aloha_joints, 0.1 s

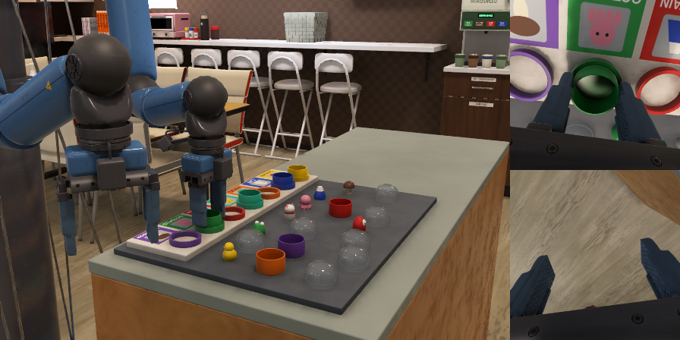R joints 5 16 99 0 -115 29, 515 -251 940, 0 0 -100, 56 83 0, 94. L joints -23 2 101 0 -103 24, 419 70 853, 0 -1 -100, -1 100 -1, 46. Torso joints 737. Base. Camera 1062 -728 1226, -54 80 -27, 83 56 -1
[-0.403, 0.037, 1.764, 0.004, -1.798, 0.412, 0.49, 0.082, 0.275, 1.734, 0.001, -2.013, 0.512, 1.00, 0.737, 0.000, 0.000, 0.000]

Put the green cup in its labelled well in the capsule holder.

[-0.404, 0.037, 1.758, 0.004, -1.791, 0.412, 0.63, 0.082, 0.275, 1.734, 0.001, -2.013, 0.511, 1.00, 0.737, 0.000, 0.000, 0.000]
